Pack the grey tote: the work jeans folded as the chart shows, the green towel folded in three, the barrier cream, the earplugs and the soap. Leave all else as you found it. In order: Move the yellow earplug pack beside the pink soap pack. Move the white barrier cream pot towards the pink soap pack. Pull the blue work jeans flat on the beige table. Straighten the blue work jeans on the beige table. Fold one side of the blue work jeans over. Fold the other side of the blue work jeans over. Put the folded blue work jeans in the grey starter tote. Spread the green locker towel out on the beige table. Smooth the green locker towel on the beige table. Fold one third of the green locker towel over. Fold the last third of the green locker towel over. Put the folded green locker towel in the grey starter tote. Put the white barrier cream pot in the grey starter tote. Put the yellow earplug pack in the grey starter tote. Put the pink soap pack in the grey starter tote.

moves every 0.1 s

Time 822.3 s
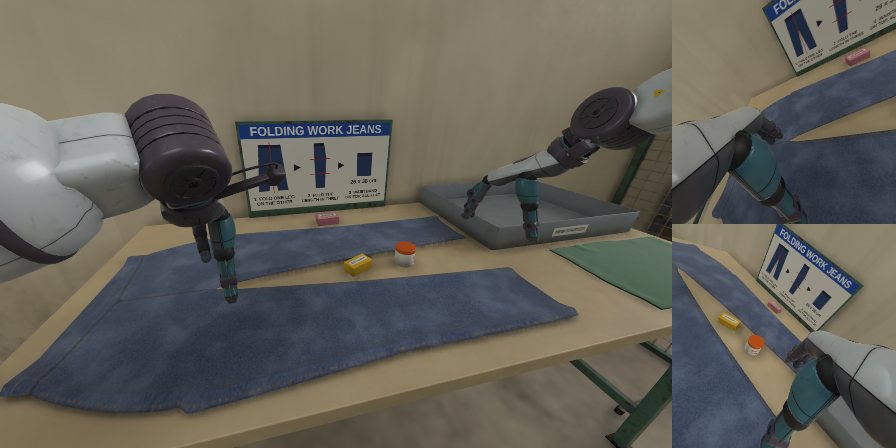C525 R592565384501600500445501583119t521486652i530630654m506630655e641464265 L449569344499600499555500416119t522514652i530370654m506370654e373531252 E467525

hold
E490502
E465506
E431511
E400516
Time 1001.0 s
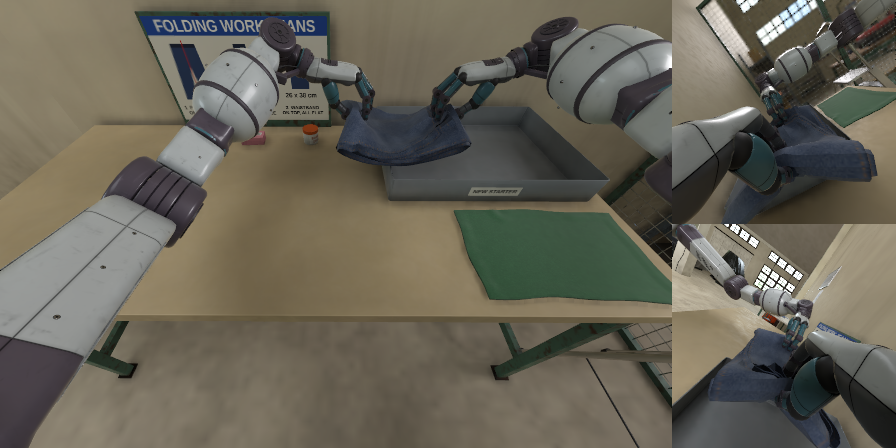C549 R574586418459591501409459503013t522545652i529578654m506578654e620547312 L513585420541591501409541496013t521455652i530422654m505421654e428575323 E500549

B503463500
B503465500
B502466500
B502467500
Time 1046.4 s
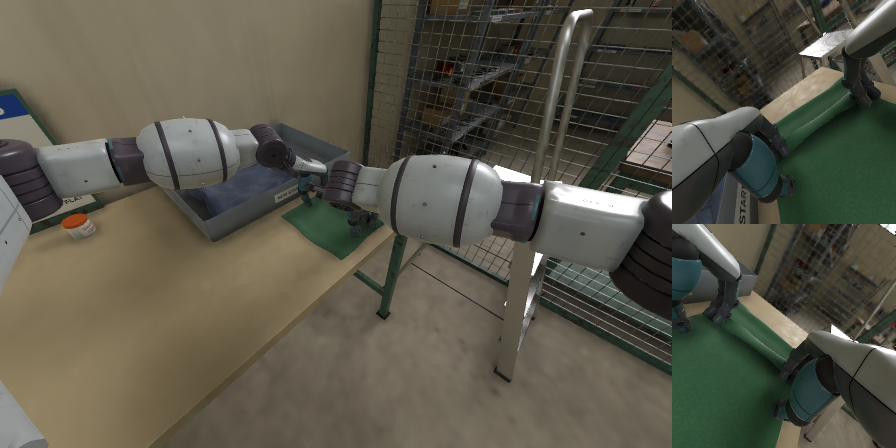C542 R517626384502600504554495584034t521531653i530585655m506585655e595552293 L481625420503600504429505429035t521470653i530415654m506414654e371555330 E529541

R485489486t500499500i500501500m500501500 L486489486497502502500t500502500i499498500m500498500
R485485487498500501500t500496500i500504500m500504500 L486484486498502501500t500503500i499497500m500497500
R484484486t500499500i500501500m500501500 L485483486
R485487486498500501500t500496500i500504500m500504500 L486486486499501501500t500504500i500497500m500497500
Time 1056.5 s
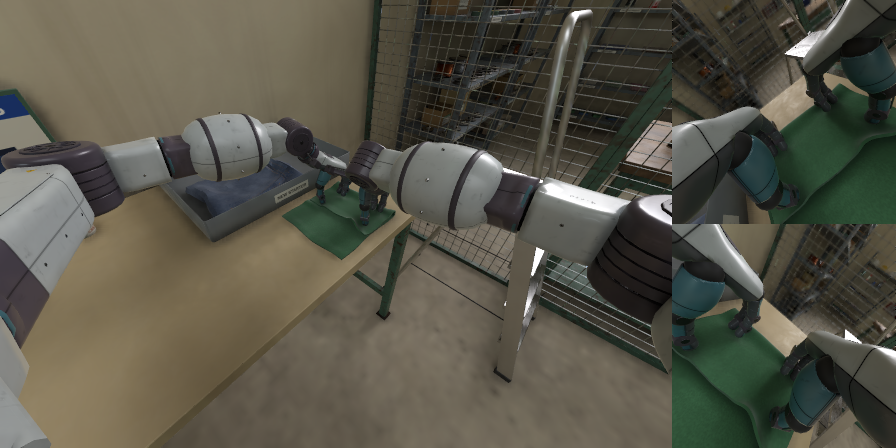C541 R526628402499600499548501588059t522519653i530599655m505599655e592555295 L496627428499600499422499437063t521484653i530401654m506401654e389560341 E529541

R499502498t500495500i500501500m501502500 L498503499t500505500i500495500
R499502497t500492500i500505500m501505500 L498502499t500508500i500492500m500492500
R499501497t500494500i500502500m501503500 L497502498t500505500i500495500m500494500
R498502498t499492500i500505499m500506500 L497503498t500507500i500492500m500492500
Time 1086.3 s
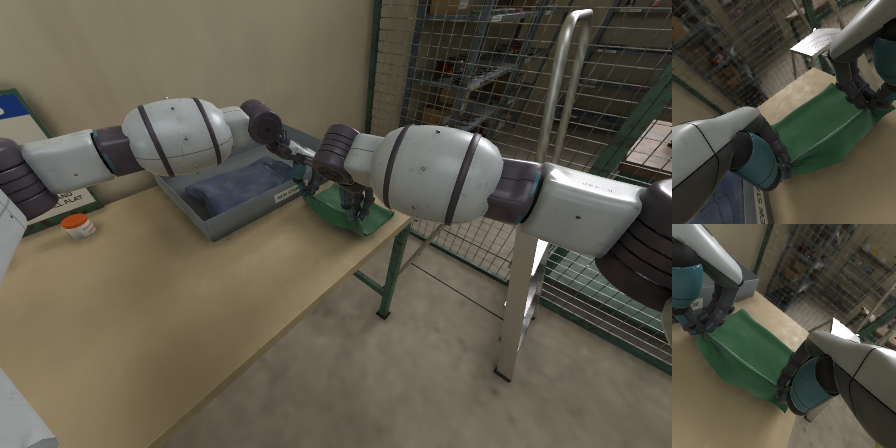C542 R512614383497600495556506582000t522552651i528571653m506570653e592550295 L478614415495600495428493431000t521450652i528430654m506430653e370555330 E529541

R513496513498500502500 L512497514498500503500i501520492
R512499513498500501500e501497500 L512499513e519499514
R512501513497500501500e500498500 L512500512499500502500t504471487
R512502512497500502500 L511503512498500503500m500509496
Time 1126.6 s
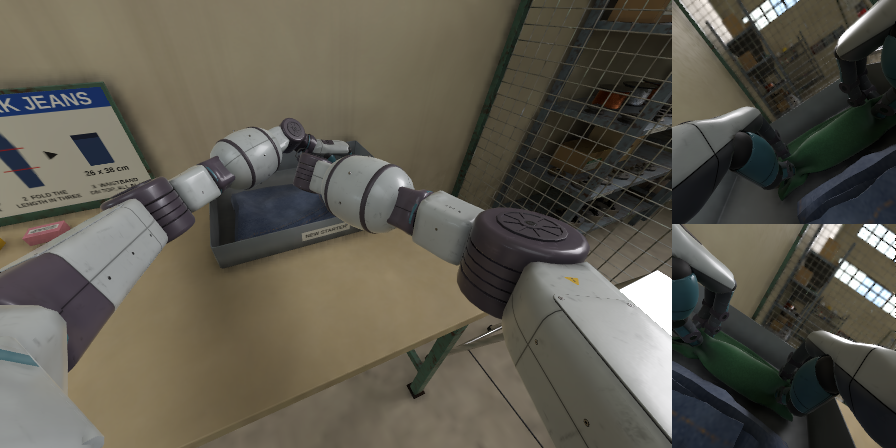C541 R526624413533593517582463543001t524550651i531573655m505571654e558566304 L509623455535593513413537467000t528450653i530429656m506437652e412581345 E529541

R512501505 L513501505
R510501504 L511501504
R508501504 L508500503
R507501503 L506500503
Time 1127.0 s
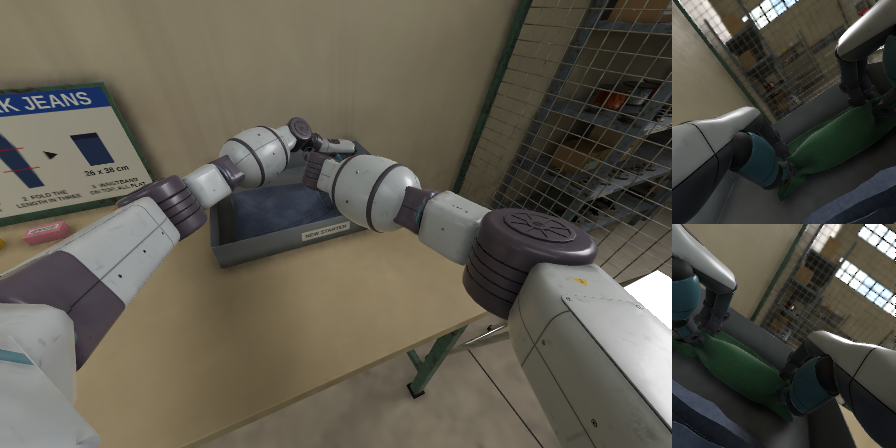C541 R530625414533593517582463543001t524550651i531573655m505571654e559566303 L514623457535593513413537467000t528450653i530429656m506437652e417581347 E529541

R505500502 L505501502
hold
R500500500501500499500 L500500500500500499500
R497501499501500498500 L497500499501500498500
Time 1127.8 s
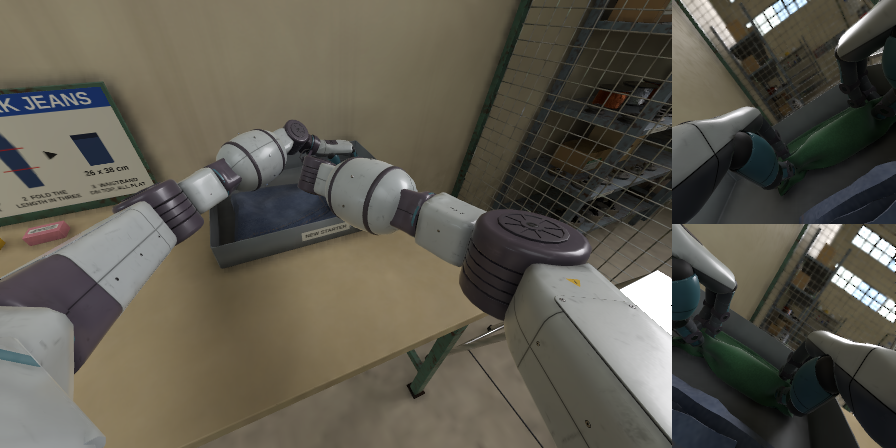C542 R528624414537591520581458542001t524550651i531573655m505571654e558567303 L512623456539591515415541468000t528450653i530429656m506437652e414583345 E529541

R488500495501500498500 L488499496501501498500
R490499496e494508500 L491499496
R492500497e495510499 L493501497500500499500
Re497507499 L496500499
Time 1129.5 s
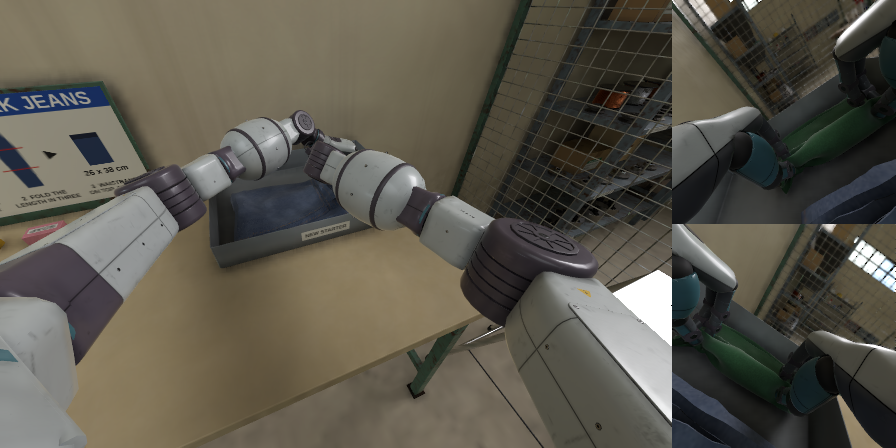C542 R528625413523597512586474544001t524550651i531572655m505571654e560570302 L511623456524597509410526466000t528451653i530429656m506437652e417576349 E529541

hold
hold
hold
R499500500 L499501500500501501500
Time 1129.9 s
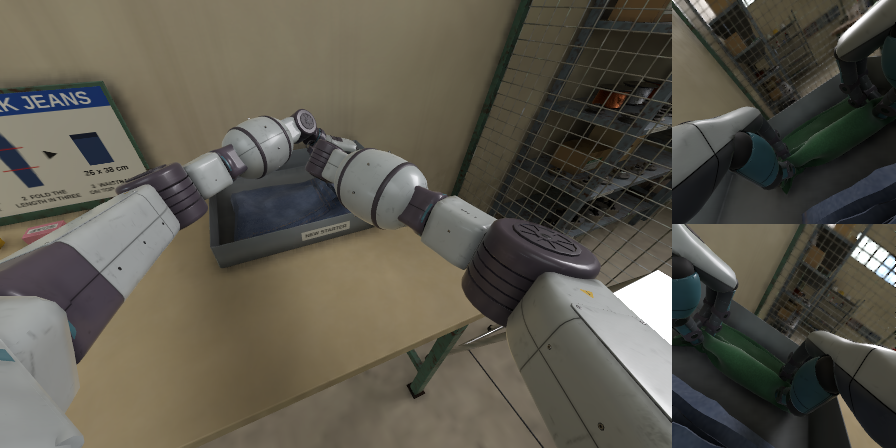C541 R528625413521597511586476545001t524550651i531572655m505571654e561570302 L511623456523597509409524465000t528451653i530429656m506437652e418575349 E529541

R498500500499500502500t500520492i498482493m501493497 L498501499499501502500t497476490i499522491m501503498
R498500499t498504498i498493497m501499499 L498501499499500503500t495493497i499509496m500495501
R498500499498499502500t497494501i499500499m500502500 L498500499499500503500t494501500i500503498m500494502
R497500499498499503500t497489502i500504500m500506501 L498500499499500503500t493506500i500500498m500491502
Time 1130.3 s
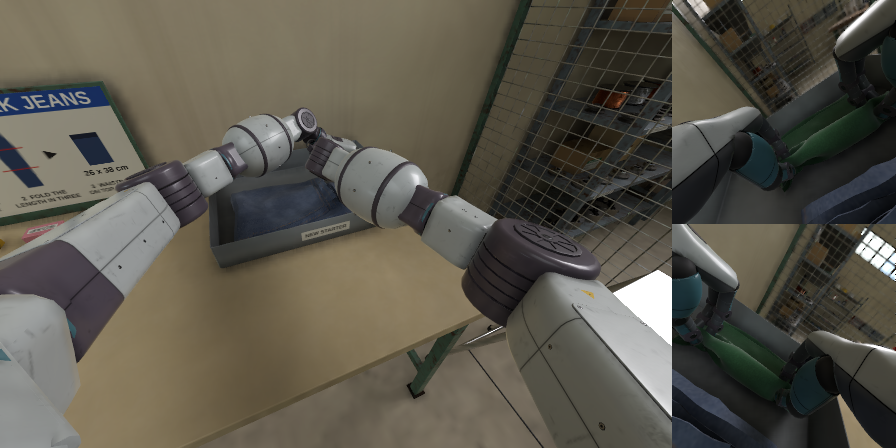C542 R527625413518598509586479546007t523545652i530574655m506573654e561570302 L510624456519598507408520466003t526453653i530427656m506432654e418574349 E529541

R498500500499500503500t497492502i500502500m500503501 L498500499499500503500t493504500i500502498m500494502
R498500499499500502500t498491501i500505500m500505500e501495501 L498500499499500502500t495506500i500499499m500492501
R498500499499500502500t500498500i500501500m500501500e502493501 L498500499499500502500t497504500m500497500
R498499499499500502500t500497500i500504500m500504500e501494501 L497500499499500503500t498507500i500495500m500496500
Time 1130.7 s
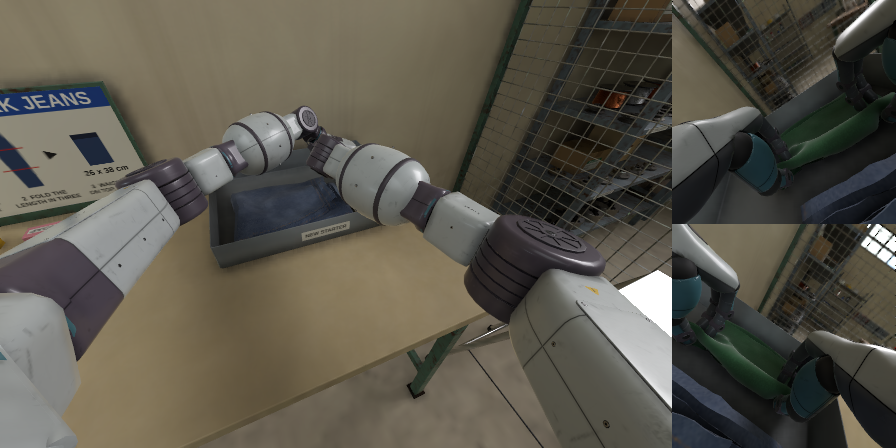C542 R526625413516598508587482546020t521537653i530577655m506578655e561569302 L509624455516598506408517465013t520459653i530427654m506425655e419573350 E529541

R497501499498500503500t501501500i500501500m500501500e500498500 L498500499499500503500t500502500i500497500m500500499
R497500499498500503500t501497500i500504500m500504500 L498500500499500503500t502503500i499494499m500497500
Rt501500500i500501500m500501500 L498501499t502500500i500497500m500498500
R498500500499500502500t500496500i500504500m500504500 L498499499499500502500t502504500i500495500m500495500
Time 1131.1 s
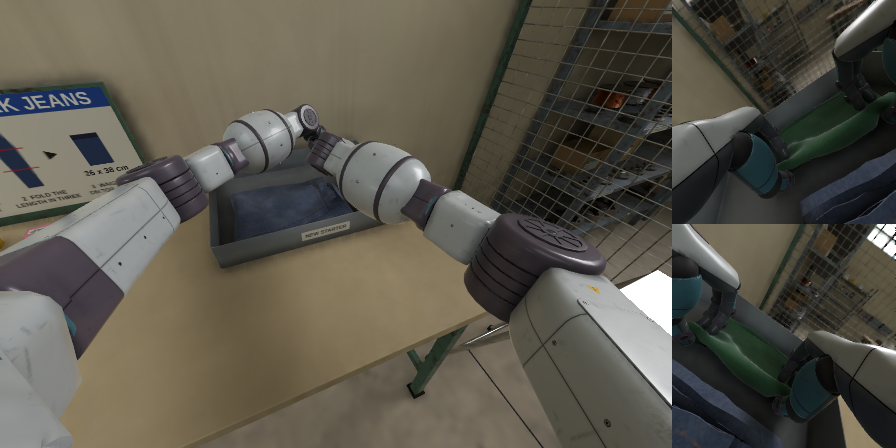C542 R525625412512599506588486546024t522536653i530580655m506581655e561568302 L508624455512599505407513465021t521463653i530421654m506422654e419572350 E529541

R498500499499500503500t500499500i500501500m500501500e502495501 L498500499499501503500t501502500i500498501m500497500
R497500499499500503500t500496500i500504500m500504500e502494501 L498500499499501503500t500505500i500495501m500495500
R499500499499500502500t500494500i500506500m500506500 L498500499499500503500t500507500i500494500m500493500
Rt500491500i500509500m500509500 Lt500510500i500490500m500490500
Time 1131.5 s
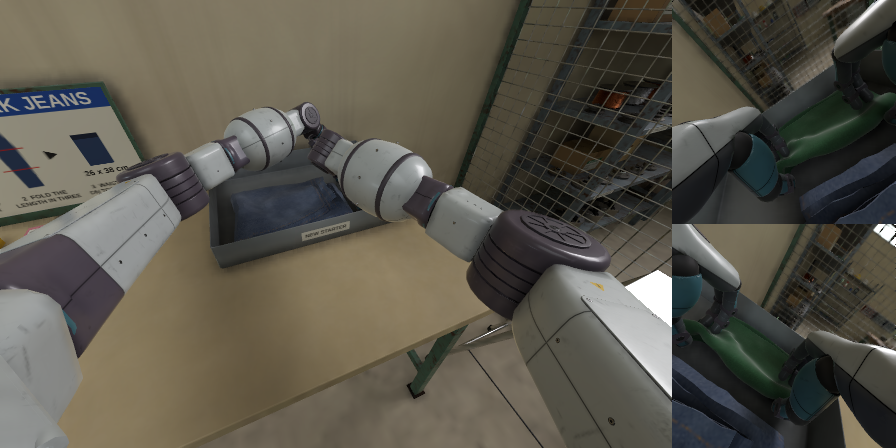C541 R524625412509600505588490546032t521532653i530584655m506585655e562567303 L507624454508600503407509465031t521468653i530416655m506416654e420570351 E529541

Li500490500
hold
Li500499500
hold
Li500502500
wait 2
R499500500
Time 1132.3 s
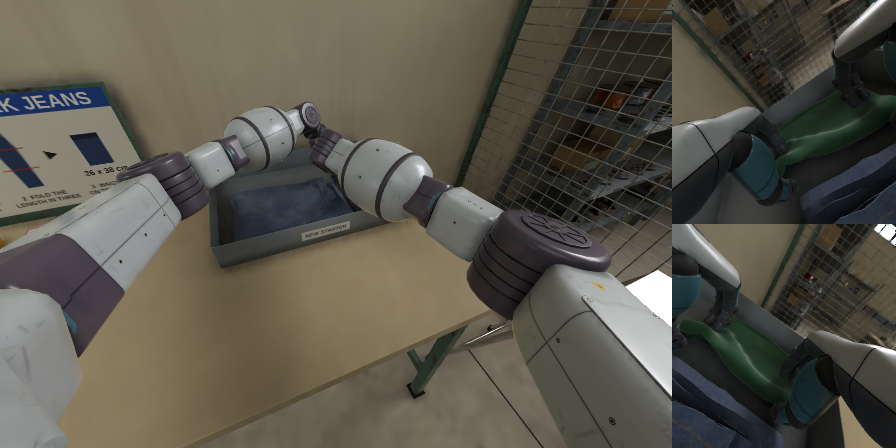C542 R524625412508600504588490546046t521525653i530591655m506591655e562567303 L507624455508600503407509465046t521475653i530409655m506409654e420570351 E529541

hold
hold
hold
R500496500499500501500t500499500 L500496499
R499492499e502490502 L499491499499500501500t500501500i500499500m500499500
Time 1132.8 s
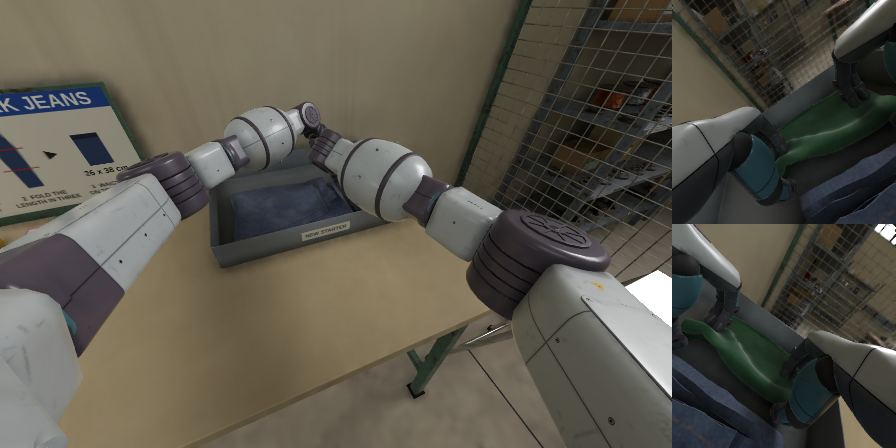C542 R523625412508600504588491546046t521525653i530591655m506592655e562567303 L507623454508600503407509465046t521475653i530409655m506409654e420570351 E529541

R498486499499500502500t500498500i500501500m500501500e503487502 L497486499
R496483498499500502500t500499500e502488502 L496483498499500502500t500502500i500498500m500498500
R496481498499500502500t500498500i500502500m500502500e503484502 L496481498
R496480498499500502500e503479503 L496480498499500502500
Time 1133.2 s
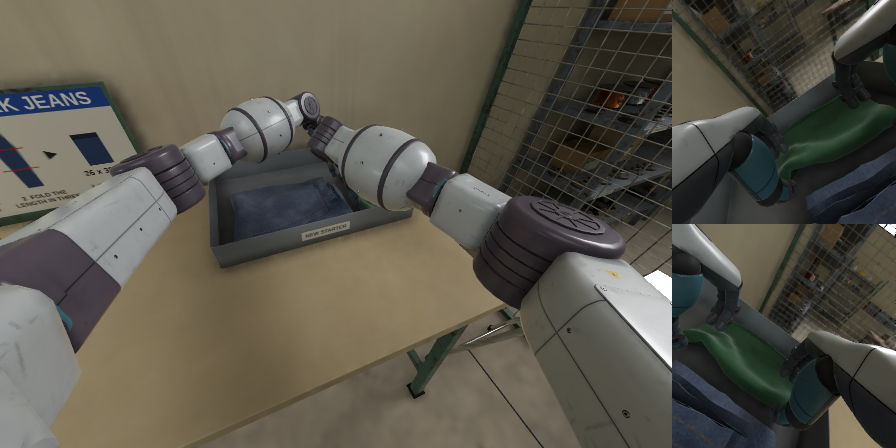C542 R522618411506600503588494547048t521524653i530592655m506593655e563561304 L506617454506600502407506465049t521477653i530407655m506407655e418567351 E529541

R497479498499500502500e504481502 L495479498499500502500
R497479497499500502500e504484501 L497478497
R497479496499500502500e504482501 L497480496499500502500
R497478496499500502500e504478501 L498479496
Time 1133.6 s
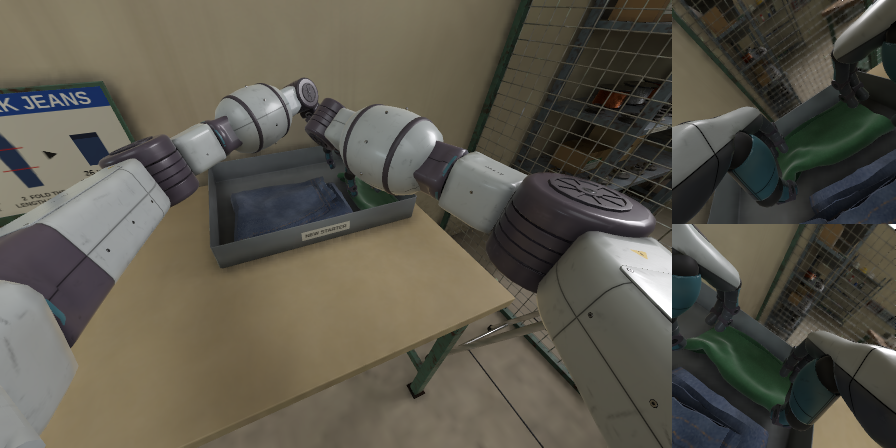C542 R521609410503600502588497547050t521523653i530593655m506594655e565553304 L504608452503600501406504465050t521477653i530407655m506407655e417562352 E529541

R498479495499500502500e505480501 L498478496499500502500
R498480495 L497480495
R498482495499500501500 L498481496
R498484496498500501500e501486500 L498484496499500501500
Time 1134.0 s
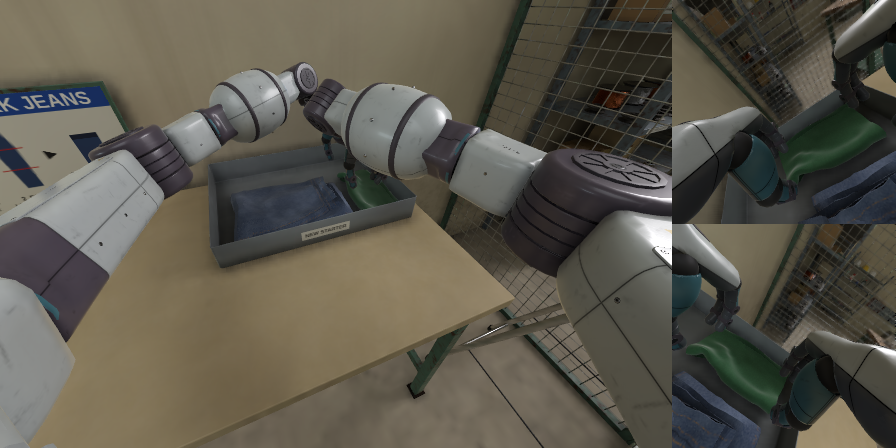C542 R519601408501600501588499547050t521523653i530593655m506594655e567547304 L503599450502600500406502465050t521477653i530407655m506407655e415558352 E529541

R499487497499500501500e502483500 L499488497
R500490498e502484500 L500491497500500501500
Re503492499
L500498500
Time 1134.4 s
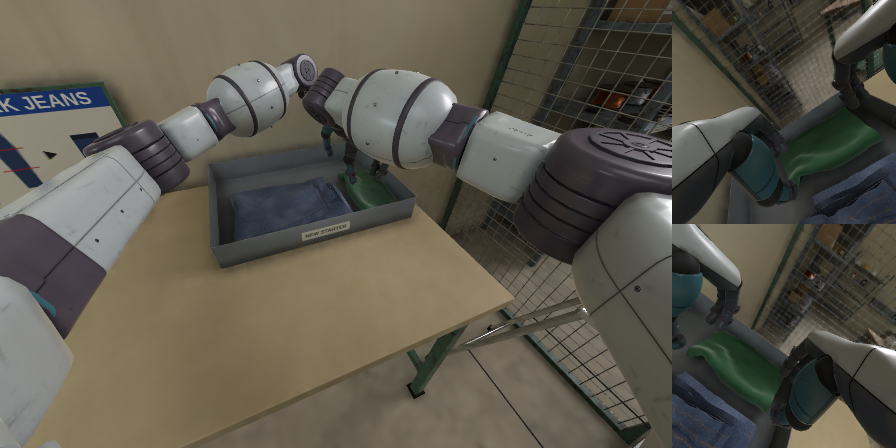C541 R519597407500600500588500547050t521523653i530593655m506594655e568541304 L503596449500600500406500465050t521477653i530407655m506407655e414557352 E529541

R500500500
hold
L499500499t500501500i500499500m500499500
L492499496500498500500
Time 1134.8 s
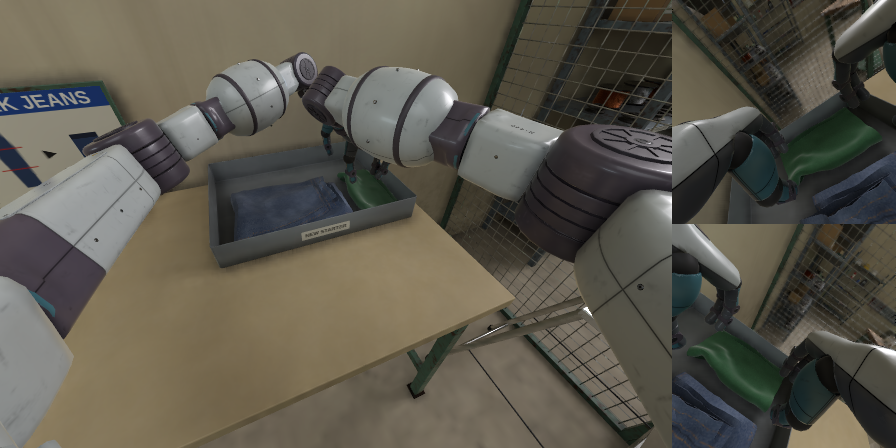C542 R519597406500600500588500547050t521523653i530593655m506594655e568540304 L502595449500600500406500465050t521477653i530407655m506407655e414556352 E529541

L482497494500497500500
L470495491500495500500t500503500i500498500m500498500e467495490
L462493488500493500500t500502500i500499500m500499500
L456492485499492500500t500504500i500497500m500497500
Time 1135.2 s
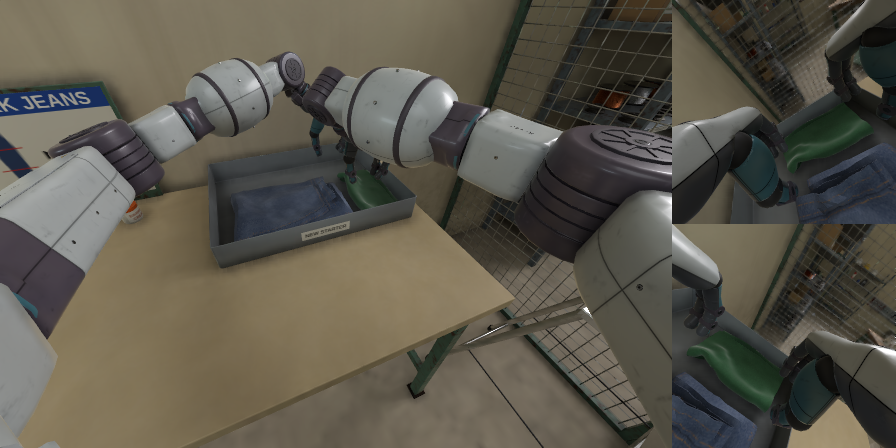C542 R519597406500600500588500547050t521523653i530593655m506594655e568541304 L494594446500600500408500460053t521479653i530405655m506405655e401555348 E529541

L454493484499492500500t500501500i500499500m500499500
L453494484499492500500t500504500i500496500m500496500
L452494485500491500500t500501500i500499500m500499500
L452494485500491499500t500504500i500496500m500496500
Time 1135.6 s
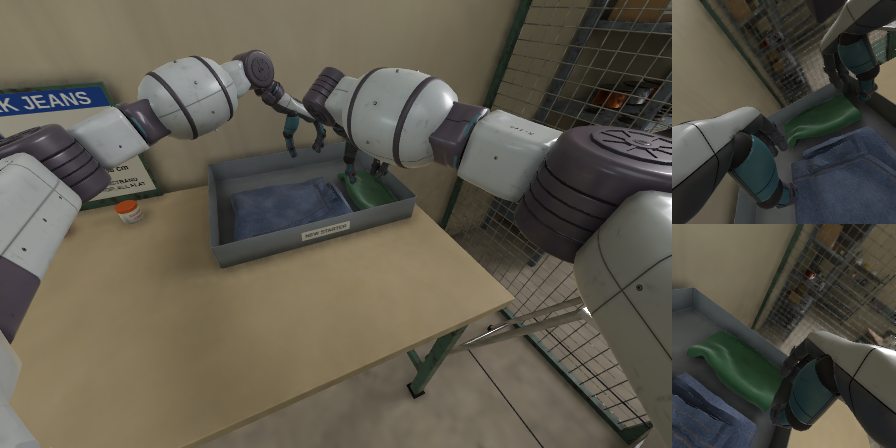C542 R519597407500600500588500547050t521523653i530593655m506594655e568541304 L475592440500600500414500449059t521482653i530402655m506402655e383554338 E529541

L452495484499491499500t501501500i500499500m500499500e459490473
L452497484499492500500t501504500i500496500m500496500
L452498485499492500500t500501500i500499500m500499500
L452499485499491500500t500504500i500496500m500496500
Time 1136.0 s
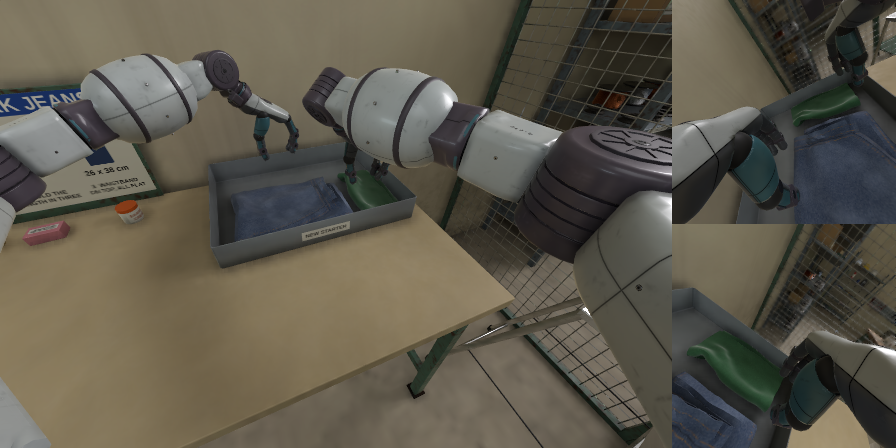C541 R519597407500600500588500547050t521523653i530593655m506594655e568541304 L453590432500600500422500437066t521485653i530399655m506399655e366551327 E529541

L452500485499491500500t500504500i500497500
L452500485500491500500i500497500m500497500
L452501485500491500500t500501500i500499500m500499500
L452501485499491500500t500501500i500499500m500499500
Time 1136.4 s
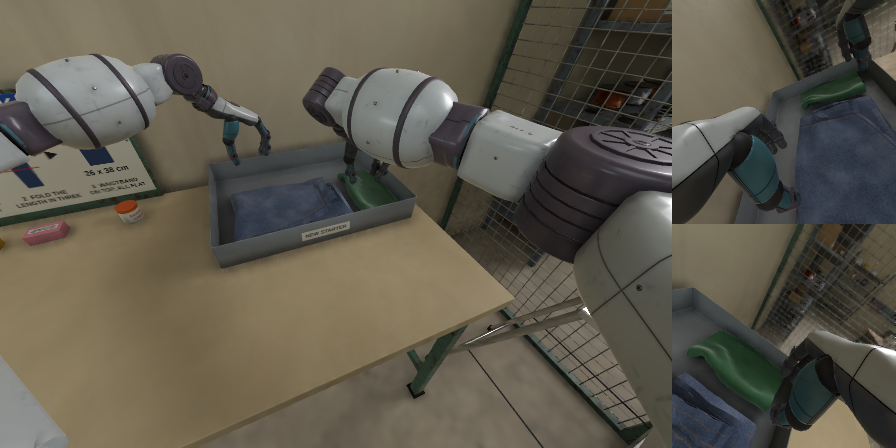C542 R519597407500600500588500547050t521523653i530593655m506594655e568541304 L435590427500600500430501428072t521488653i530396655m506396655e353546313 E529541

L451501485499491500500t500501500i500499500m500499500
L451501485499491500500
L451501485500491500500i500499500
L452502485500491501500
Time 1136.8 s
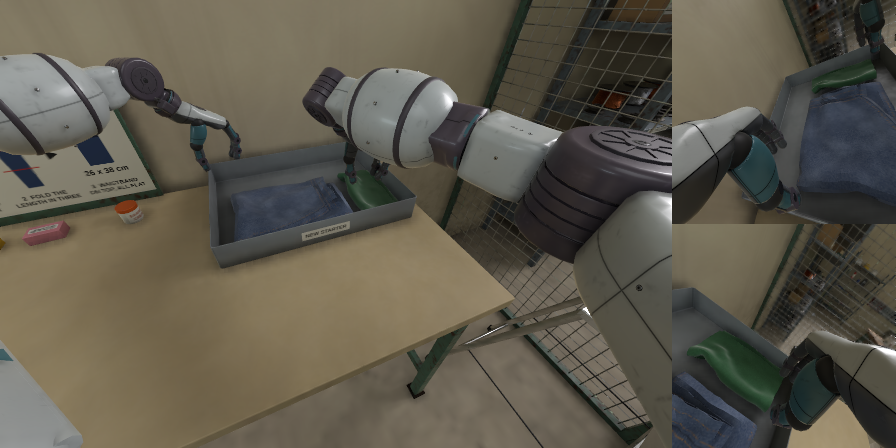C542 R519597407500600500588500547050t521523653i530593655m506594655e568541304 L412590419501600500441500419073t521489653i530395655m506395655e343540299 E529541

L452502485500491501500t500501500i500499500m500499500e482487468
L452503486499491500500e485488470
L451502487500491500500e486489470
L451503486500491500500
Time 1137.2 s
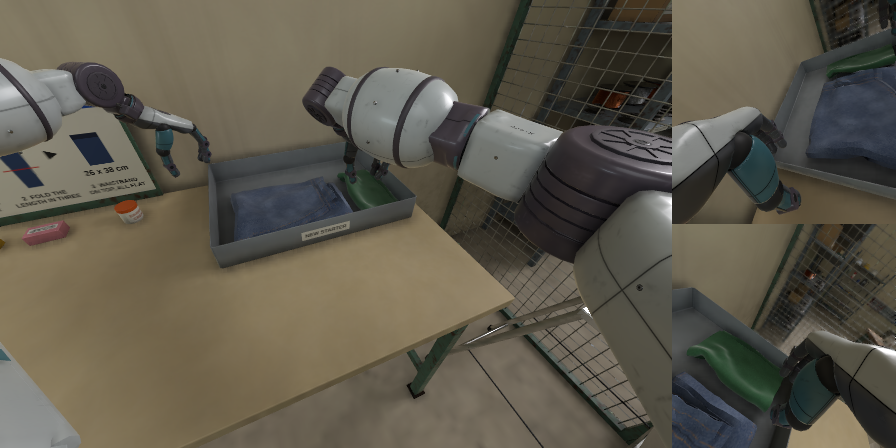C542 R519597407500600500588500547050t521523653i530593655m506594655e568541304 L392591413500600500453500412075t521490653i530395655m506394655e336534286 E529541

L452503486500491500500t500501500i500499500
L452504487499491500500
L452504488500492500500
L452506488500493500500
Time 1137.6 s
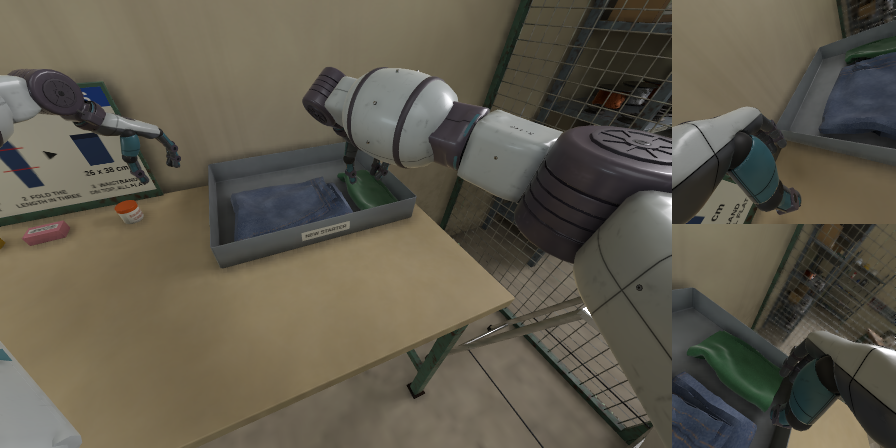C541 R519597407500600500588500547050t521523653i530593655m506594655e568541304 L372593407500600500464500407076t521490653i530394655m506394655e333529275 E529541

L453508489500493500500e494495479
L453512490500494501500e495499482
L453514490500494501500
L457515491499495500500
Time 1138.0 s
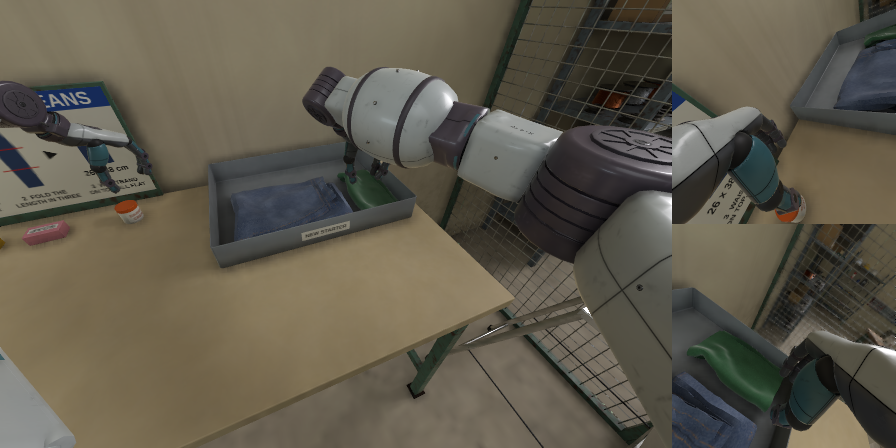C541 R519597407500600500588500547050t521523653i530593655m506594655e568541304 L353597403500600500473500404076t521490653i530394655m506394655e330528267 E529541

L463513493500495500500
L472511495500496501500
L481508496
L490504498500499500500
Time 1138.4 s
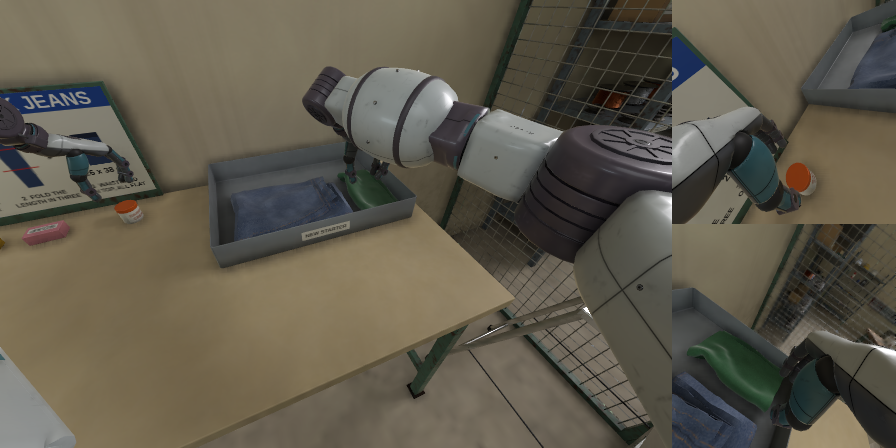C542 R519597407500600500588500547050t521523653i530593655m506594655e568541304 L341601400500600500478500402076t521490653i530394655m506394655e330527264 E529541

hold
hold
hold
L501505501
L502511502
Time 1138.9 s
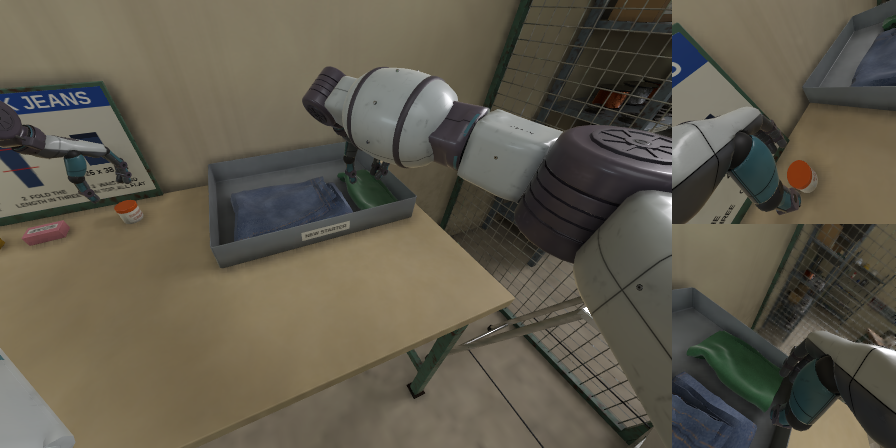C542 R519597407500600500588500547050t521523653i530593655m506594655e568541304 L339602400500600500478500402076t521490653i530394655m506394655e330527264 E529541

L504518502500500501500
L504523502
L504527502
L502527502
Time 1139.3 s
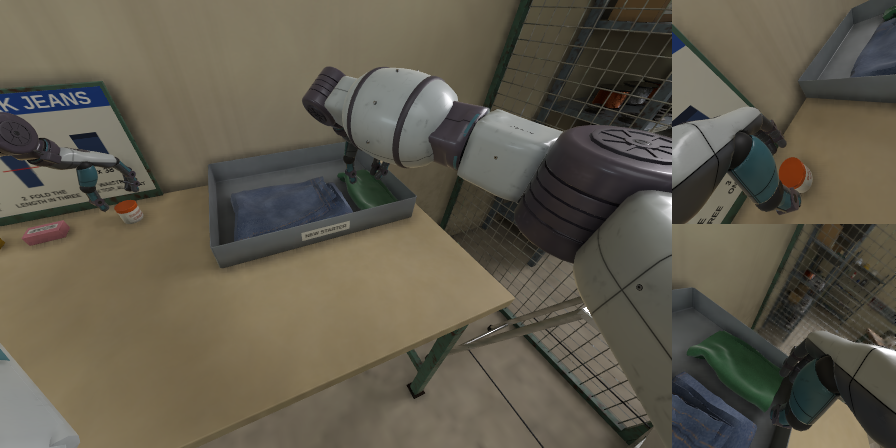C542 R519597407500600500588500547050t521523653i530593655m506594655e568541304 L341611401500600500478500402076t521490653i530394655m506394655e330528267 E529541

L500526500
L499522500
R500500500 L500517500
L500512500
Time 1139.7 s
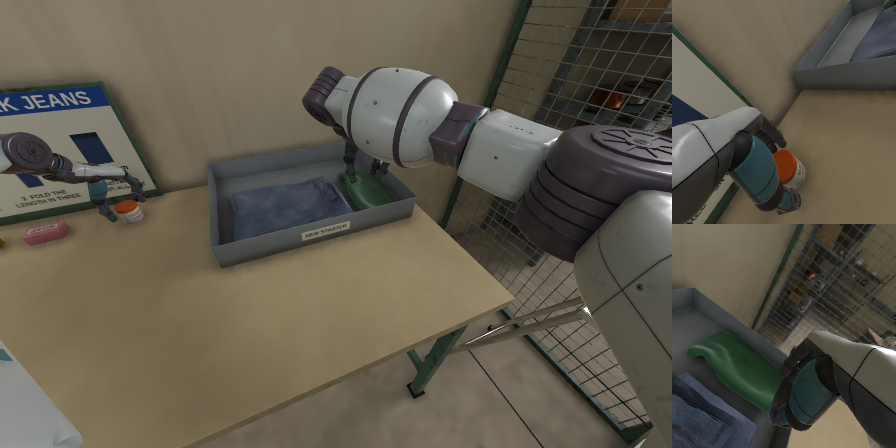C542 R519597407500600500588500547050t521523653i530593655m506594655e568541304 L341621401500600500478500402076t521490653i530394655m506394655e331530269 E529541

L500506500
hold
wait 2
Lt500497500i500503500m500504500
Lt500493500i500507500m500507500
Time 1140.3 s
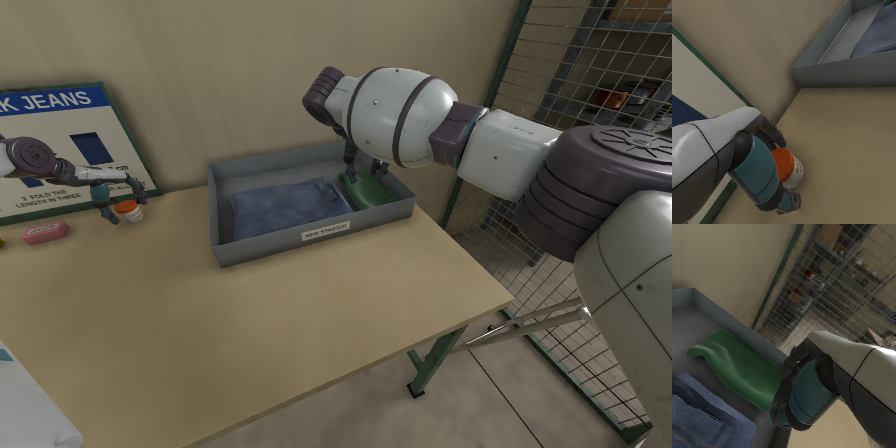C542 R519597407500600500588500547050t521523653i530593655m506594655e568541304 L341622401499600500478500402075t521490653i530394655m506395655e331530270 E529541

Lt500490500i500510500m500510500
Lt500489500i500511500m500511500
Lt500490500i500511500m500511500
Lt500491500i500506500m500505500
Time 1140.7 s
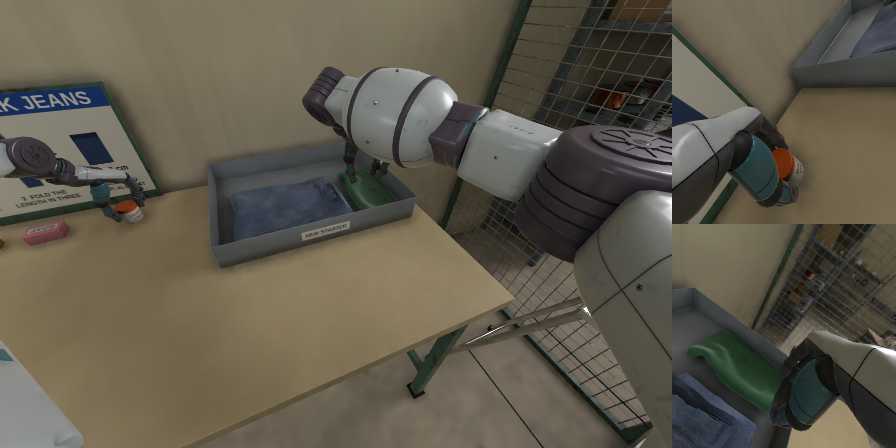C542 R519597407500600500588500547050t521523653i530593655m506594655e568541304 L341622401499600500478500402050t521478653i530407655m506408655e331530270 E529541

Lt500502500i500505500m500498500
Lt500499499i500502499m500502499
L500501500t500493499i500505499m500504499
Lt501486498i500507499m500506499
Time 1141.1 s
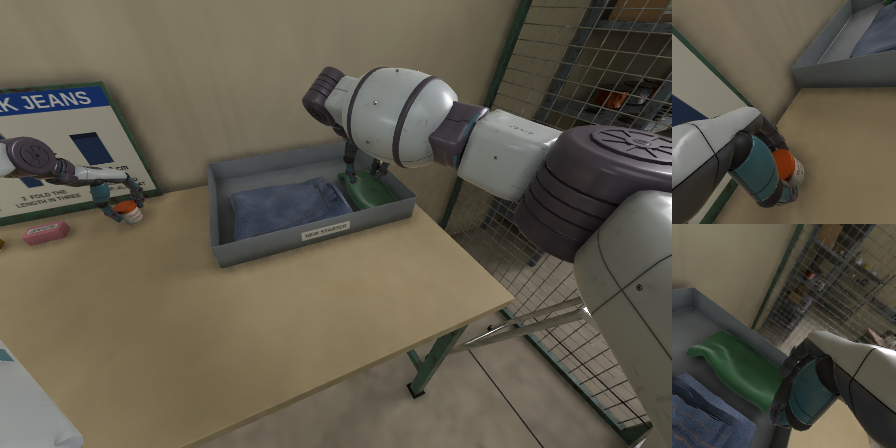C542 R519597407500600500588500547050t521523653i530593655m506594655e568541304 L341622401499600500478500402049t521479653i530410654m506409654e331530270 E529541

Lt501486498i500508499
Lt501485498i499509499m500506499
Li499510498
hold
Li500509498
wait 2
L501491500
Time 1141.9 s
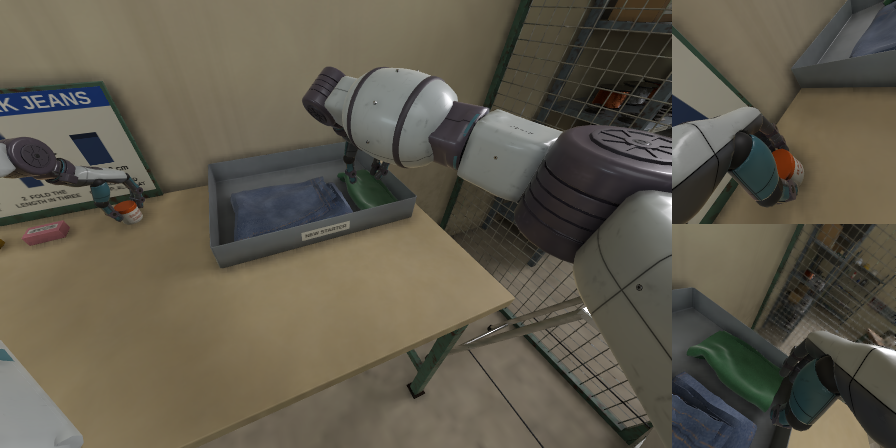C542 R519597407500600500588500547050t521523653i530593655m506594655e568541304 L341622401499600500478500402046t522477653i530411655m505410654e331530270 E529541

L502480500e498500493
L503470501
L507465503
L515464507500501499500
